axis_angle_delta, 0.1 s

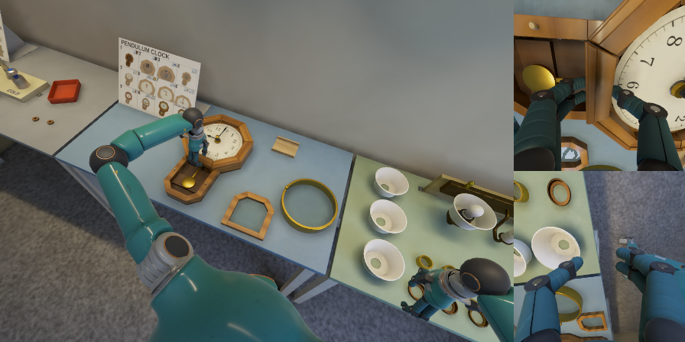R 353 -349 202, 0 0 -100, -100 -4 0, 47, tips 0 -33 145, 12 32 146, -12 32 146. L 486 489 68, 1 1 -100, 100 9 1, 31, tips 0 24 145, 12 -24 146, -12 -24 146. Base. Camera 31 13 907, 52 23 -82, 50 -86 7

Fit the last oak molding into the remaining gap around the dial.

right position: 0.0 0.0 0.0; thumb: 0.0 0.0 0.0; index: 0.0 0.0 0.0; middle: 0.0 0.0 0.0
left position: 0.0 0.0 -0.5; rotation: 0.66 -0.73 -0.18 0.1; gripper: 1.6; thumb: 0.0 -2.6 -1.1; index: 0.0 2.3 -0.9; middle: 0.0 2.3 -0.8
base: 0.0 0.0 0.0
